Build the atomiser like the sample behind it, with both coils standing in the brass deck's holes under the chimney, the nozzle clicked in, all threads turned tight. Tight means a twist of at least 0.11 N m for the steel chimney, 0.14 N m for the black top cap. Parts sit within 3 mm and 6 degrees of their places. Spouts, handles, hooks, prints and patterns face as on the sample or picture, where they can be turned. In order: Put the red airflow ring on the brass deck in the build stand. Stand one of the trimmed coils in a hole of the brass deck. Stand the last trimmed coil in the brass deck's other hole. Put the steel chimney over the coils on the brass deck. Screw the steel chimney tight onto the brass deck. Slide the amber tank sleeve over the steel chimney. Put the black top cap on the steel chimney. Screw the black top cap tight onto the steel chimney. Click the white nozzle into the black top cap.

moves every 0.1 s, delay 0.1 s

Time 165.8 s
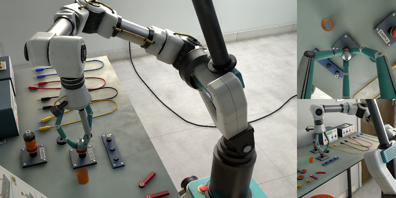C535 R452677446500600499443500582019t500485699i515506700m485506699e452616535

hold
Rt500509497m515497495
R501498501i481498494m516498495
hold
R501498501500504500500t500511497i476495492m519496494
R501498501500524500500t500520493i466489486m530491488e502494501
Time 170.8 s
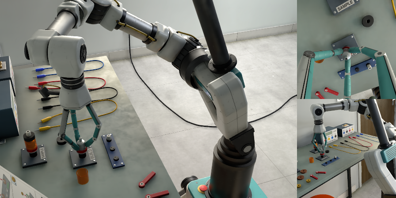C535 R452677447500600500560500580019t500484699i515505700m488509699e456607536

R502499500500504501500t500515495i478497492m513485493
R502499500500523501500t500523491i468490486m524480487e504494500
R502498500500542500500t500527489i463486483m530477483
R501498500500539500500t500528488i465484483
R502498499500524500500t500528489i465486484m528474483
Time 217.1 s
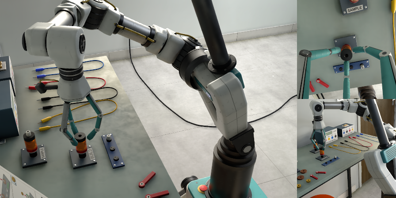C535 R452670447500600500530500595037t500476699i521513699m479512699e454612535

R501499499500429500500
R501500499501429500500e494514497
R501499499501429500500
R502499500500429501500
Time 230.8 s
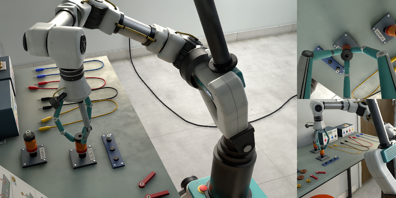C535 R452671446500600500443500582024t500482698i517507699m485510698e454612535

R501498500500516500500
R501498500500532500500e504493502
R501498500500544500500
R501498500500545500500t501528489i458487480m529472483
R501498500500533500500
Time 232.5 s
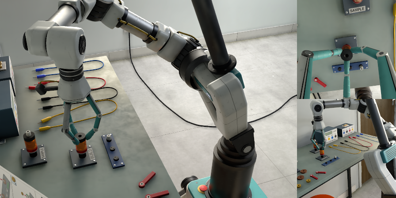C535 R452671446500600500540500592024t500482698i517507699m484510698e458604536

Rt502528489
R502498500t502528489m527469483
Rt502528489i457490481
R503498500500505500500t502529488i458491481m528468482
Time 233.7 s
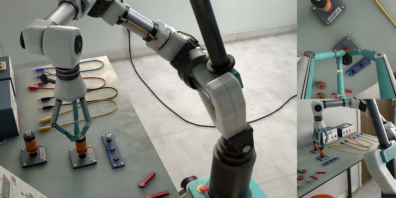C535 R449671448499600500581501559013t500490696i508505697m493483690e460601536

Rt500511496i484495494m512499497
Rt500499500i504508503m500499500
Rt500498500i506509503m499499499
Rt500499500i506509503m499501499
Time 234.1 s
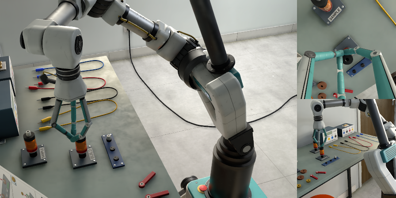C535 R449671447499600500581501558012t500490696i505493694m493484691e460601536

R508499498t500501499i503509502m500502499
Rt500501499i502509502m499503500
Rt500492500i509516502m489512504
Rt500487502i512520503m488521507
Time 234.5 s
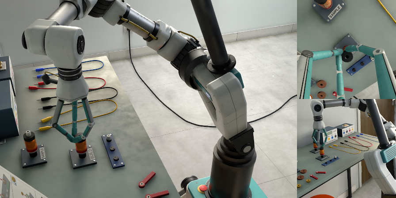C535 R451670446499600500581501559023t500483697i515494696m489484690e461601536

Rt500486502i511518502m487523508
Rt500494502i503509501m489519506
Rt500502500i498501500m497512502
Rt500504500i497497500m502506500
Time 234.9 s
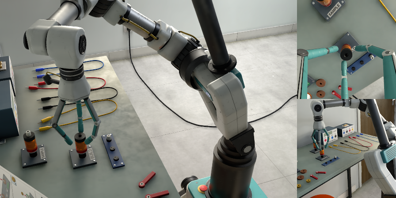C535 R452670446500600500580500559046t500469699i527516699m476506698e460601536

Rt500502500i498497500
Rm502499500
hold
hold
R502493500
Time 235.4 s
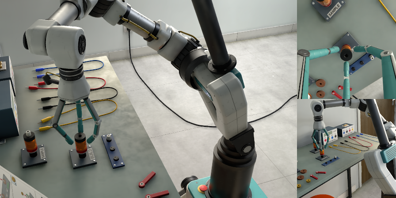C535 R452670447500600500580500560043t500472699i524514699m476514699e460601536

R503487501
R508479505
R515476512t500502500i498499500m502499500e507489512
R527483525t500508500i493496500m504498500e508487526
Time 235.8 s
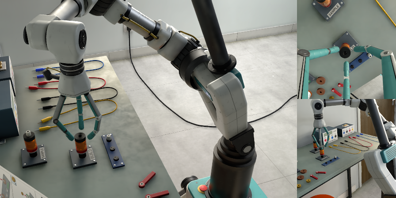C535 R453666448500600500580500560043t500472699i524514699m476513699e461600536

R538494536500499500500t500510500i492495500m504498500e501495537
R541508539t500504500i496497500m504498500e493507539
R536518534500499500500t500503500i497498500m504498500e490513533
R526528523m504498500e490514522
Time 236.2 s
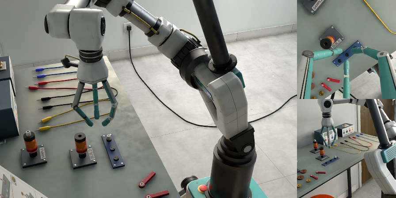C535 R465665459500600499580501560028t500480699i517510699m481511699e463597547

R516533513t500507498i491495497m508496497
R509530506t500500501i499500500m501499500
R504523502t500499501m500500501
R502513500t500497501i504502502
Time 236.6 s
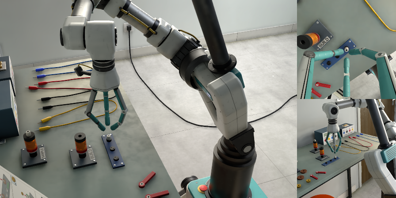C535 R470676464500600499580501560019t500484699i512507698m486508698e460601553

hold
hold
hold
R500502499
R500506498
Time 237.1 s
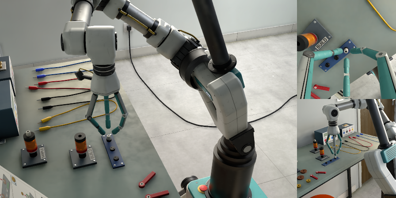C535 R470678464500600500580500560023t500482699i515509700m485509700e459602553

R500510498
R501512499t500502500i498499500m501499500
R501512499t500504499i494497498m506497498
R501510500t500502500i499499500m501499500
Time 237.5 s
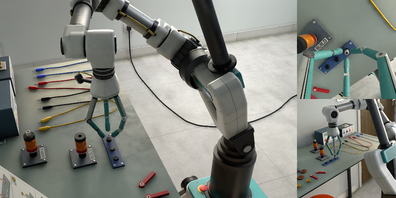C535 R470681464500600500580500560022t500483699i515509700m485509700e458604552

R501506499
Rm498501501
hold
Rt500502500i497499500m503499500
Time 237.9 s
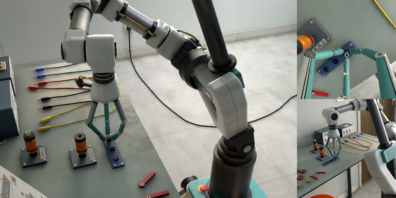C535 R470684464500600500580500560018t500485699i513507700m487507700e457605552

Rt500505500i495498500m504498500
Ri495497500m505497500
Rt500505500i495497500m504497500
Rt500501500i498499499m502499499
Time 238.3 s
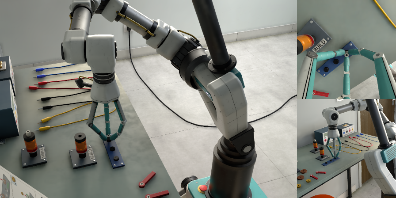C535 R470684464500600500580500560011t500489700i510506700m490506700e457605552

R501499500t500504498i494496497m506497497
hold
Ri494497498
hold
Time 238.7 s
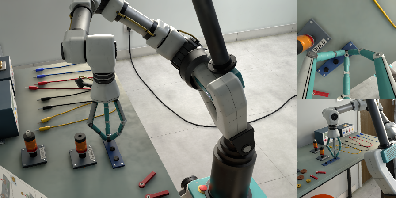C535 R470684464500600500580500560009t500489699i509505700m490506699e457605552

hold
R501493499
R501486499
R499475497
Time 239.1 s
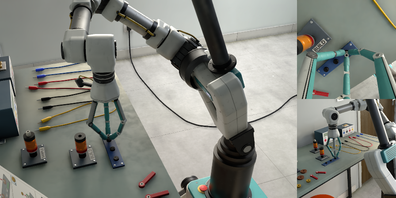C535 R469683464500600499580500560009t500489699i509506700m490506699e457605552

R495468493500502500500
R485462484500504500500e508488487
R476460475500507500500e507490477
R468459467500508500500e507491468
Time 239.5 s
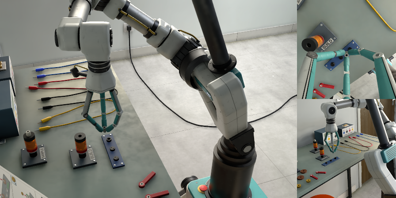C535 R466672461500600499581500558009t500489699i509506700m490506699e459602551

R465461465500509500500
R468472468500508501500
R475484475500507501500
R485500484
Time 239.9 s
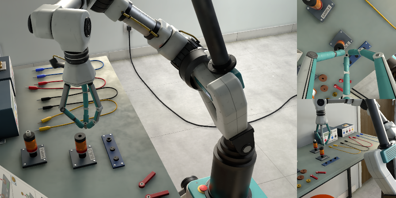C535 R455661450500600500587500550009t500489699i509506700m490506699e462599540

R493509492
R499509497
hold
hold
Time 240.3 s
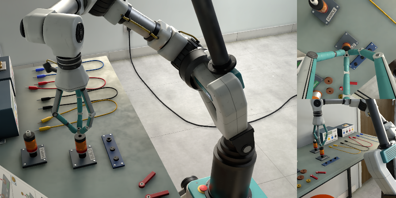C535 R452663447500600500588500548009t500489699i509506700m490506699e461600535

hold
R502504499t500505498i491495496m508496497
R502507499t500514495i481489491m518490492
R502511499t500523491i470483484m530483485
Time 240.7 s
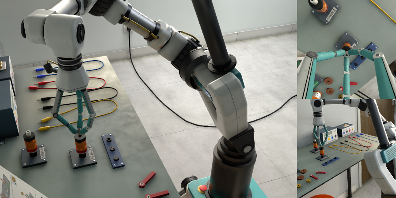C535 R452664447500600499588500548009t500490699i509505699m490506699e461600535

R501511499t500525489i467481482m533481482
R501512499m533481482
R501513499
R500513499i467481482
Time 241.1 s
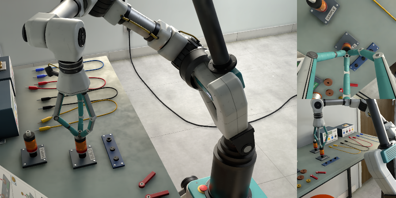C535 R452666446500600499588501547006t500492697i508505698m491506699e460601536

Rt500524490
hold
hold
R501509499t500531486i459476475m541475475
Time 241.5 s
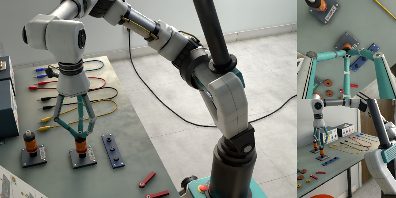C535 R452667446500600499588501547006t500492697i508505698m492506698e460602536

R501510499t500533484i457475473m543474473
R501511499
R501512499i456475473m544474473
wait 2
R501509499t500527489i464479480m536478480
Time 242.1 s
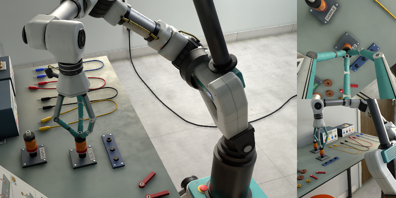C535 R452667446500600499588501547006t500492697i508505698m492506698e460602535

R501505499t500519493i473484487m527483487
R501502499t500514495i480488491m520487491
R501499499t500510497i484491494m516490494
Rt500508498i487493495m513492495
Rt500507499i489494496m511493496
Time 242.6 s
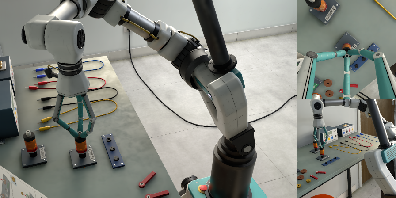C535 R452667446500600499588500547007t500491697i509505698m491506699e460602535

Rt500506499i490494497m509494497
R501500500t500505499i492495497m508495497
Rt500504498i492496497m507495497
Rt500504499i493496498
R501500499i494496498m506496498
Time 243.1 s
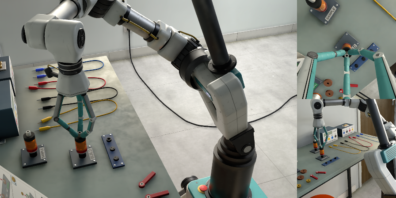C535 R452666446500600499588500548008t500490698i509505699m490506699e460602535

R501498499t500503499
Ri494497498
R501498499
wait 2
Rt500502500i497498499m503498499
Rt500499500i500499500m500499500
Ri501500500m499500500
Rt500498500i501501500m499501500
Rt500498500i502501500m498501500
Rt500497500i502502500m498501500
Rt500497500i503502500m497501500
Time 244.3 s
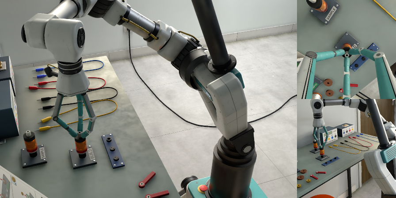C535 R452666446500600499588500548013t500488699i511506700m489507700e460602535

Rt500497500
hold
hold
R501496500t500494501i505502500m496502500
R501491500t500489501i509505500m491505500
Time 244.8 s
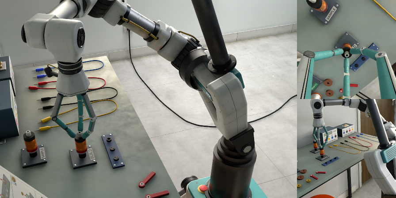C535 R452666446500600499588500548020t500484699i514508700m485508700e460602535

R502483501499500501500t500486501i512507500m488507500
R504474502497500503500t500490500e508488506
R508468506493500506500e510484519
R513466511488500511500e506489538
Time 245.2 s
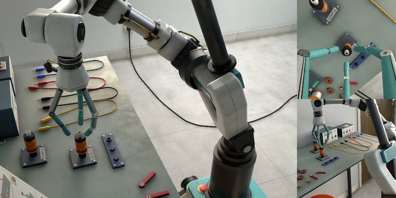C535 R452662447499600498588502548048t500469700i526515700m474515700e462600536

R516470516483500515500e499499552
R517475519480500518500e493510558
R518478520478500519500e492516558
R519480519478500519500e495517555
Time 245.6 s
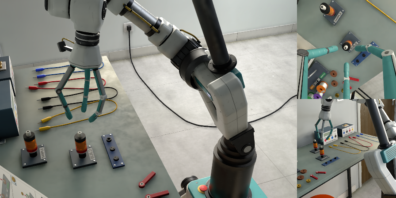C535 R455651450484597481586523545051t500468700i527516700m473516700e463597551

R516483516481500516500e496517546
R513487512485500512500e497515533
R509491507491500508500e497511520
hold
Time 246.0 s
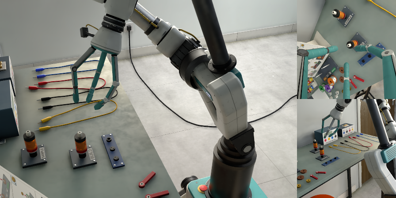C535 R459645455465585459579550537051t500468700i527516700m473516700e462602568

hold
R501500499500500500500
hold
hold
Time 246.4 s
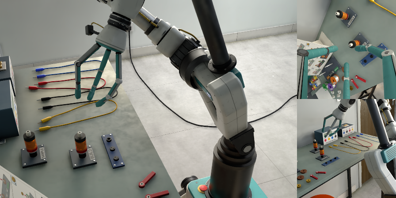C535 R460643456462582456577554534051t500468700i527516700m473516700e462603570

hold
hold
hold
hold
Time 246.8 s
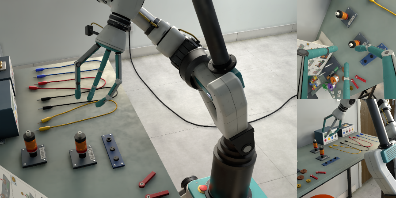C535 R460644456462582456577554534051t500468700i527516700m473516700e462603570

hold
hold
hold
hold
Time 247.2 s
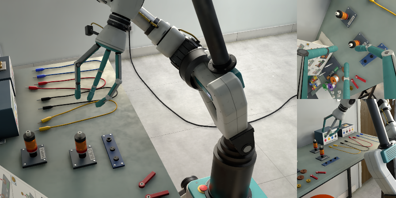C535 R460644456463582456577554534051t500468700i527516700m473516700e462603570

done
